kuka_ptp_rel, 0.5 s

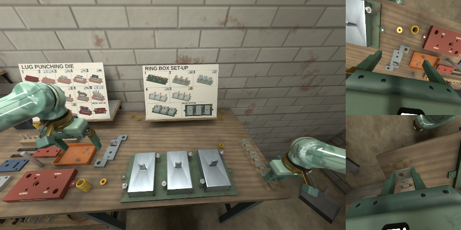R joints 9 87 -32 118 95 -79 56, 316 -434 43, 0 1 -100, 3 100 1, 41. L joints 74 65 -64 117 129 -125 94, 407 319 198, -1 1 -100, -1 100 1, 110. Torso joints 375. Base. Camera 138 -5 570, 76 -4 -65, -5 -100 0

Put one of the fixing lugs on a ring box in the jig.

R: PTP_REL {A1 15.89, A2 -7.90, A3 4.92, A4 8.44, A5 18.09, A6 -31.38, A7 9.68}
R: GRIP(30.9)
L: PTP_REL {A1 0.03, A2 -0.08, A3 -0.03, A4 -0.07, A5 0.02, A6 -0.05, A7 0.04}
